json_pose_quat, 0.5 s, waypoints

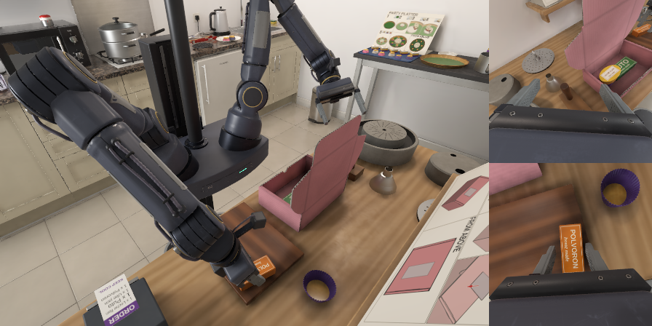R 495 -171 40, 9 45 -89, 98 -19 0, 54. L 355 343 198, 76 -38 -52, -57 -78 -26, 110. Base. Camera 748 -382 586, -63 50 -60, 63 77 -3
{"right": {"position": [0.495, -0.171, 0.040], "rotation": [0.150, -0.750, -0.618, -0.180], "gripper": 0.054}, "left": {"position": [0.355, 0.343, 0.198], "rotation": [0.038, 0.808, -0.329, 0.488], "gripper": 0.110}, "base": [0.000, 0.000, 0.000]}

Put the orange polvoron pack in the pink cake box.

{"right": {"position": [0.495, -0.170, 0.038], "rotation": [0.149, -0.750, -0.618, -0.180], "gripper": 0.029}, "left": {"rotation": [0.039, 0.808, -0.328, 0.487]}}
